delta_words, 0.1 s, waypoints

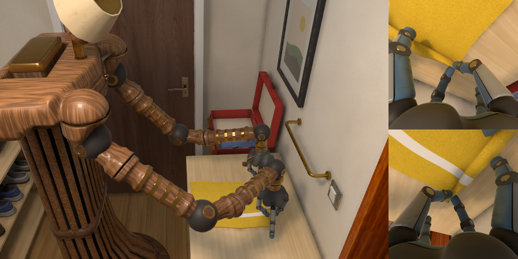R 347 1225 1031, 7 100 -1, 98 -7 -16, 0, tips 0 -16 177, 115 0 177, 0 4 179, -115 0 177. L 334 1223 1283, 7 100 -2, -98 7 17, 1, tips 0 12 178, 115 0 177, 0 -9 180, -116 0 177. Base. Camera 1341, 0 58 81, 100 1 0

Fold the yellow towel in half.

R left 10 up 15 tipaway 0t500518489i500500500m500468475r500500499 L left 10 up 10 tipaway 0 close 1t500480487i500500500m500534474r500500500 B500500500
